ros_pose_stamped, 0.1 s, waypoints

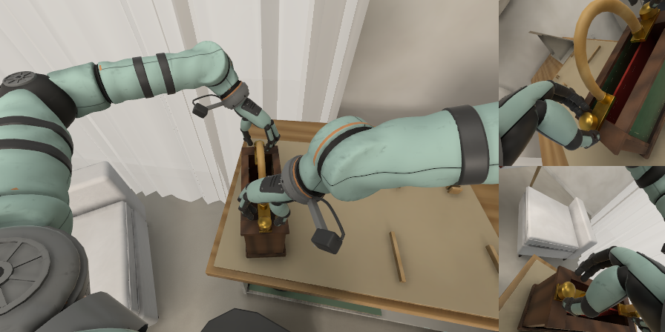R 313 123 186, 0 1 -100, -6 100 1, 36, tips 13 15 104, 20 63 105, 6 63 105. L 494 219 166, 0 0 -100, -12 99 0, 31, tips 13 -17 104, 20 -61 105, 6 -61 105. Base. Head 27 42. Camera 143 40 546, 56 34 -76, 45 -89 -7
right_pose: {position: {x: 0.3130, y: 0.1229, z: 0.1856}, orientation: {x: 0.031, y: -1.000, z: -0.003, w: 0.001}}
right_gripper: {position: 0.0356}
right_thumb: {thumb_x: 0.0129, thumb_y: 0.0150, thumb_z: 0.1040}
right_index: {index_x: 0.0199, index_y: 0.0631, index_z: 0.1048}
right_middle: {middle_x: 0.0056, middle_y: 0.0633, middle_z: 0.1051}
left_pose: {position: {x: 0.4937, y: 0.2193, z: 0.1664}, orientation: {x: -0.060, y: 0.998, z: -0.002, w: 0.000}}
left_gripper: {position: 0.0312}
left_thumb: {thumb_x: 0.0126, thumb_y: -0.0174, thumb_z: 0.1041}
left_index: {index_x: 0.0198, index_y: -0.0614, index_z: 0.1050}
left_middle: {middle_x: 0.0056, middle_y: -0.0611, middle_z: 0.1048}
base: {forward: 0.0000, left: 0.0000, turn_left: 0.000}
head: {pan: 0.473, tilt: 0.732}

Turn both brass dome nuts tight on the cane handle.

right_pose: {position: {x: 0.3141, y: 0.1225, z: 0.1659}, orientation: {x: 0.031, y: -1.000, z: 0.003, w: 0.001}}
right_gripper: {position: 0.0358}
right_thumb: {thumb_x: 0.0130, thumb_y: 0.0147, thumb_z: 0.1040}
right_index: {index_x: 0.0199, index_y: 0.0632, index_z: 0.1047}
right_middle: {middle_x: 0.0056, middle_y: 0.0634, middle_z: 0.1051}
left_pose: {position: {x: 0.4953, y: 0.2195, z: 0.1656}, orientation: {x: -0.058, y: 0.998, z: 0.000, w: -0.002}}
left_gripper: {position: 0.0317}
left_thumb: {thumb_x: 0.0127, thumb_y: -0.0175, thumb_z: 0.1041}
left_index: {index_x: 0.0197, index_y: -0.0615, index_z: 0.1050}
left_middle: {middle_x: 0.0056, middle_y: -0.0612, middle_z: 0.1047}
base: {forward: 0.0000, left: 0.0010, turn_left: 0.001}
head: {pan: 0.470, tilt: 0.733}
